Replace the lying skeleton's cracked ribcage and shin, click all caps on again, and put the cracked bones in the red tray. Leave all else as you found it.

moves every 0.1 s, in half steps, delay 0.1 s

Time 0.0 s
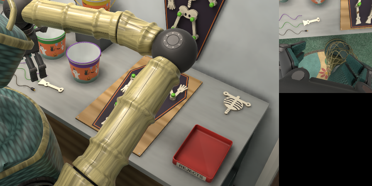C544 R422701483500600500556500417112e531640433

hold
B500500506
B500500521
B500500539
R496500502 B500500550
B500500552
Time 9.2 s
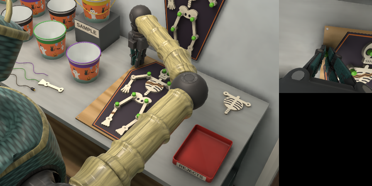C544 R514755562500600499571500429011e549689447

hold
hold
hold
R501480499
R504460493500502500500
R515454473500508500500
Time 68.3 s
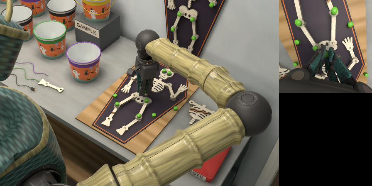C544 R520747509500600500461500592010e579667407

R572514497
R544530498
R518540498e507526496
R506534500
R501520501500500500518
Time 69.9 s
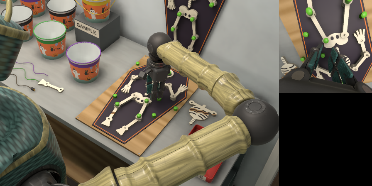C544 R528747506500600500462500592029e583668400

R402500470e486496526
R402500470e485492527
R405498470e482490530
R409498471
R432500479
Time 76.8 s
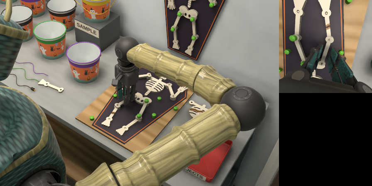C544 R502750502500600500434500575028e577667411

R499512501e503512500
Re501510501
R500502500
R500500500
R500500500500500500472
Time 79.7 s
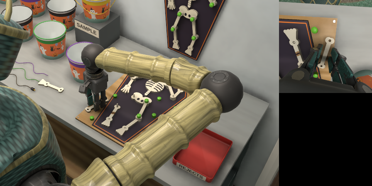C544 R473755498500600500434500575028e566668427

hold
hold
R503480497500498500500
R508462494500494500500
R526460484500482500500
R543474472500468500500
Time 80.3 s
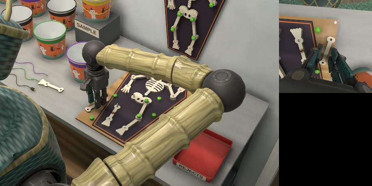C544 R475750497500600500431500572028e567666426

R559488462500456500500e545508438
R563496458500452500500
R550500465499462501500
R532500478499474501500
R514500491
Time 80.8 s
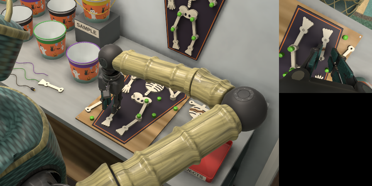C544 R489748488499600501410499543028e577666411

hold
R500500500499500499500
hold
hold
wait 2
R499512501
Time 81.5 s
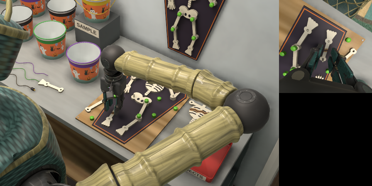C544 R491748487500600500408500540028e578667409

R497524500
R499530499
R500526500
R500520500
R500512500
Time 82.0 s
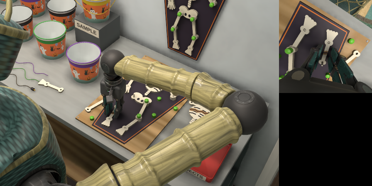C544 R490753487500600500408500540028e578669410

R500506500
hold
hold
R499498501500500500472
hold
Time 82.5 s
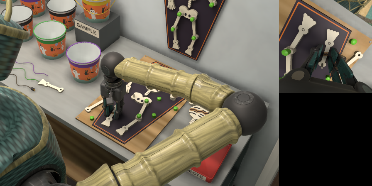C544 R490755487500600500408500540028e578670410

hold
hold
hold
hold
R500480500e503496494
R500462500e503486491
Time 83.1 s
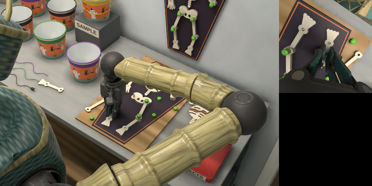C544 R490755487500600500408500540011e578670410

R503458497e503478489
R510464496501502499500e504480484
R531480488500506500500
R555494478500510500500
R577500468500514500500
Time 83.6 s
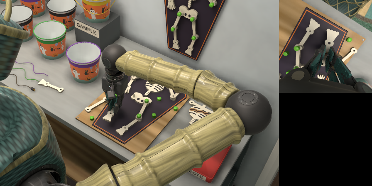C544 R493746486500600500409500542011e580666405

R587500464500516500500
R590498464500518500500e533506413
R591502465499518499500e531512416
R588518465499516499500e526518423
R581532467499516499500e524522429
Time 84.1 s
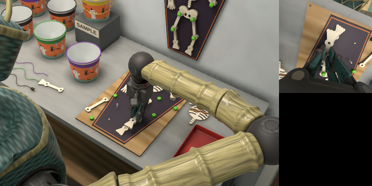C544 R516746477500600501417499555011e589667383

R562536476500512500500
R539532485500508500500
R518524493
R504514498500500497517
hold
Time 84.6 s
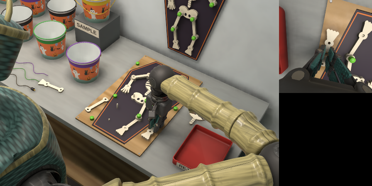C544 R531755471499600500422499563011e593673371

R499500501500500500500
hold
hold
hold
R493480502500498500500
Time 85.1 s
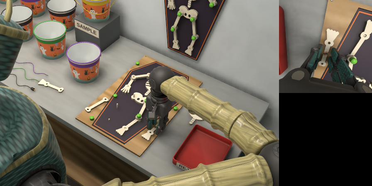C544 R531756471500600500422500563028e593673371

R486460506500494500500
R459452519500480500500
R431460534500466500500e480480564
R412476546499456499500e475488587
R402492550500452500500e468496600
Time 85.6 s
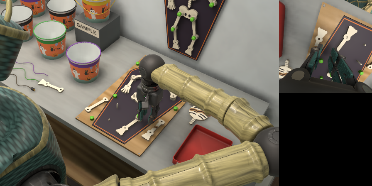C544 R523747475500600501414500551028e591668378

R398500552500450500500e463502606
R398500552500450500500
R398500552500450500500
R398502549501450501500
R399500550501450501500e447510593
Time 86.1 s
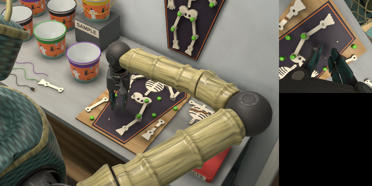C544 R493746490501600500400501502028e580667406

R401500549501450501500e444516590
R399500550500450500500e436510591
R399500550500450500500e431506586
R399498550501450501500e431512581
R401498549501450501500e425512578
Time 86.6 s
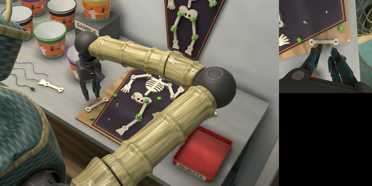C544 R465746504500600499410500455028e562669432

R401500549501450501500e424514574
R399502550503450500500e417514573
R399506550503450500500e415516568
R405512547501454501500e415520563
R426518537500464500500e433522547
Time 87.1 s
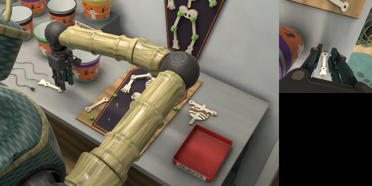C544 R437746517500600500441500419028e540673452

R452522524501476501500e454520531
R478516512501488501500
hold
hold
hold
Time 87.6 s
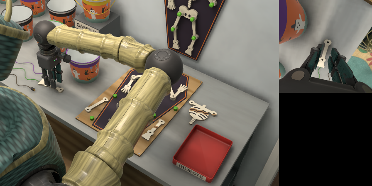C544 R428750522500600500454500411028e529676459

hold
R500500500
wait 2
R499512501500498500500
R497524503
R496530504
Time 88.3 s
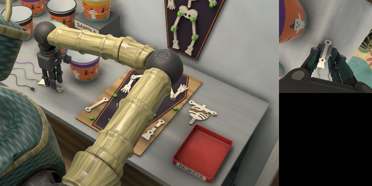C544 R428752522500600500455500411028e529677459

R496526504
R497520500500498500500
R500512500
R500506500
hold
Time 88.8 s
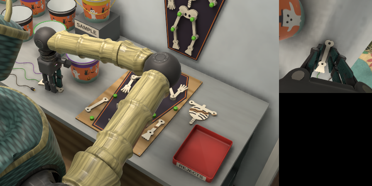C544 R427757523500600500455500410028e528680460

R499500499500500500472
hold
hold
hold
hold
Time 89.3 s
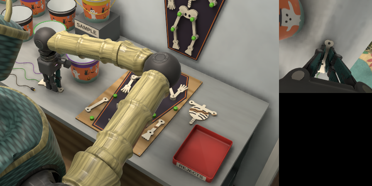C544 R427758522500600500455500410011e528680460

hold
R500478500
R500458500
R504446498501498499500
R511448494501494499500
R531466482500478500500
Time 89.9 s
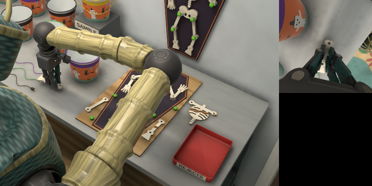C544 R428750522500600500456500410012e529676460

R554488469499460501500
R573498459499446501500e574512454
R582500451500438500500e578512447
R585500451499436499500e576508443
R585498451499436499500e575508439
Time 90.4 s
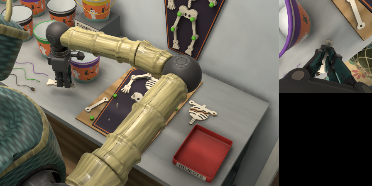C544 R443746514499600501494501400011e544675449

R587500450499436499500e573508435
R587500450499436499500e571508432
R585502451499436499500e569508428
R585504451499436499500e566512425
R588506451499436499500
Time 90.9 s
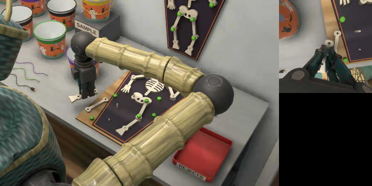C544 R466746500499600501552501414011e565677431

R587508453499436499500
R575508456499442499500
R563506463499452499500
R538504478499470499500
R517502491500486500500
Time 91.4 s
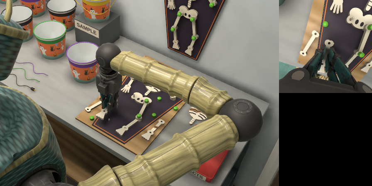C544 R488748488500600500589501454011e579680411

hold
hold
hold
R500500500
hold
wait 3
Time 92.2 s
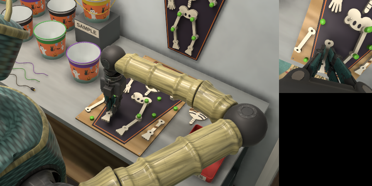C544 R490748487499600500591501460011e581680408

R500502500e500506500
R501506499e500510500
R501508499e500508500
R499508499e499504501
R497510500e500508503
R499510501
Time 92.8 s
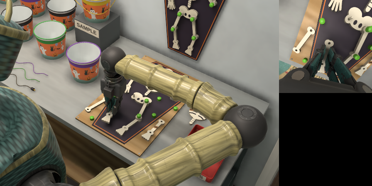C544 R490750487499600500591501460011e581682408

R500512500
R500512500
R500510500
R500510500
R500510500
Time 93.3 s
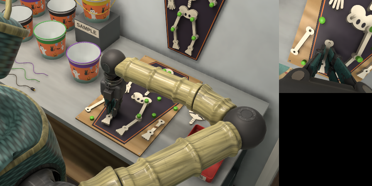C544 R490753487499600500591501460011e581683409

R500510500
R500510500
R497508500500500500517
hold
R500500500
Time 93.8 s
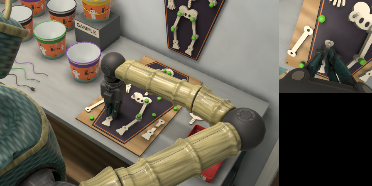C544 R490755487500600500591500460015e581685409

hold
R500500500
hold
hold
R499486501
R494474503500504500500
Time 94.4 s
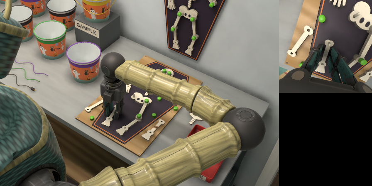C544 R490755487500600500591500460028e581685409

R479478513500516500500
R462492525500528500500
R443498537499542499500
R433500544499550499500e454500572
R441500538500542500500e462508557
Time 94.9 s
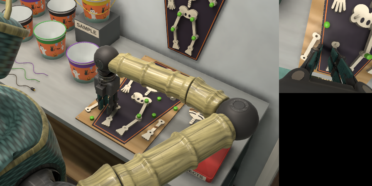C544 R483752492500600500581500442028e576681417

R462500525501528501500
R485498510503514500500
R494500503
R500500500500500500500
R500500500
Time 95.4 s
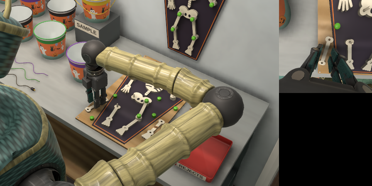C544 R474751498500600500566500425028e569682426

hold
hold
hold
R500510500
R500520500
R500520500
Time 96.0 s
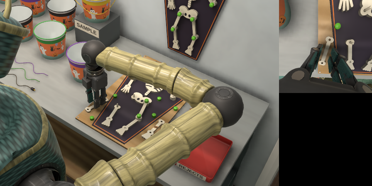C544 R474752498500600500566500425028e569682426

R500514500
Re501512499
hold
hold
R497500500500498500472
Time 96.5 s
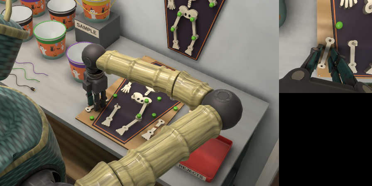C544 R474756498500600500566500425028e569685426

hold
R500500500500500500500
hold
hold
hold
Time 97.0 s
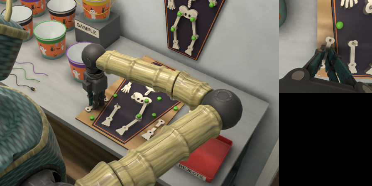C544 R474755498500600500566500425011e569685426

R507480501
R520462502
R544460506
R565470510
R582486512
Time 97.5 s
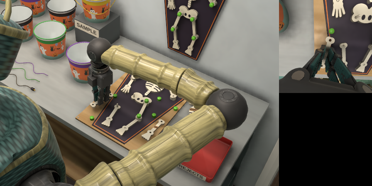C544 R480749499500600500566500425011e572681423

R587498514e533506451
R580502512e526514461
R565502510e520504467
R538500506e511496480
R517500502e503504494
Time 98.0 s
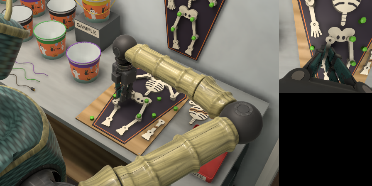C544 R501748502500600500566500425011e579682412

Re501500499
hold
hold
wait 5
R499502499
R499506499
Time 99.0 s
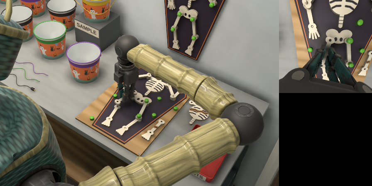C544 R502748502500600500566500425011e580682411

R499510499
R497510500
R499510501
R500510500
R500510500
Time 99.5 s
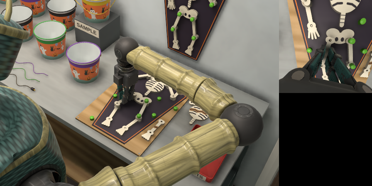C544 R502751502500600500566500425011e580683411

R500510500
R500512500
R500510500500500500517
hold
hold
